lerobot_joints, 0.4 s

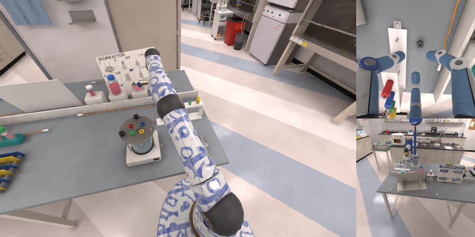R joints -20 62 -37 31 32 92 26, 681 118 148, 0 0 -100, 91 -41 0, 43, tips 0 -30 147, 26 15 147, -26 15 147. Torso joints 527. Base. Head -12 48. Camera 17 135 690, 66 -14 -74, -21 -98 0
{"j1.pos": -20.1, "j2.pos": 62.1, "j3.pos": -36.7, "j4.pos": 31.5, "j5.pos": 32.1, "j6.pos": 91.8, "j7.pos": 26.3, "grip.pos": 31, "thumb_x.pos": 0.0, "thumb_y.pos": -29.6, "thumb_z.pos": 146.7, "index_x.pos": 25.8, "index_y.pos": 14.7, "index_z.pos": 146.7, "middle_x.pos": -25.7, "middle_y.pos": 15.0, "middle_z.pos": 146.8, "t1.pos": 527.0, "forward.pos": 0.0, "left.pos": 0.0, "turn_left.pos": 0.0, "pan.pos": -12.0, "tilt.pos": 47.9}

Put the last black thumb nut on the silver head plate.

{"j1.pos": -19.9, "j2.pos": 68.6, "j3.pos": -38.6, "j4.pos": 34.1, "j5.pos": 35.8, "j6.pos": 84.1, "j7.pos": 16.2, "grip.pos": 31, "thumb_x.pos": 0.0, "thumb_y.pos": -28.9, "thumb_z.pos": 146.5, "index_x.pos": 25.3, "index_y.pos": 14.5, "index_z.pos": 146.6, "middle_x.pos": -26.0, "middle_y.pos": 15.2, "middle_z.pos": 146.9, "t1.pos": 527.1, "forward.pos": 0.0, "left.pos": 0.0, "turn_left.pos": 0.0, "pan.pos": -11.9, "tilt.pos": 47.9}
